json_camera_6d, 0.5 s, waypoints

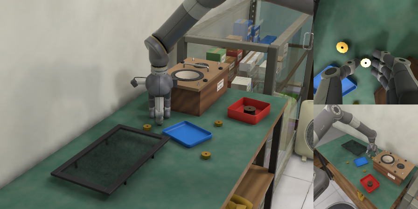R 10 44 1506, 1 90 44, 1 -44 90, 33, tips 0 -29 175, 30 27 178, 0 27 178, -30 27 178. Base. Camera 683, -1 -91 -41
{"arm": {"position": [0.010, 0.044, 1.506], "rotation": [-1.000, 0.003, 0.015, 0.012, -0.444, 0.896], "gripper": 0.033, "thumb": [0.000, -0.029, 0.175], "index": [0.030, 0.027, 0.178], "middle": [0.000, 0.027, 0.178], "ring": [-0.030, 0.027, 0.178]}, "base": [0.000, 0.000, 0.000]}

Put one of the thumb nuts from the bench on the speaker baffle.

{"arm": {"position": [0.011, 0.045, 1.507], "rotation": [-1.000, 0.003, 0.014, 0.011, -0.446, 0.895], "gripper": 0.022, "thumb": [0.000, -0.024, 0.176], "index": [0.030, 0.020, 0.178], "middle": [0.000, 0.022, 0.178], "ring": [-0.030, 0.021, 0.178]}, "base": [0.000, 0.000, 0.000]}
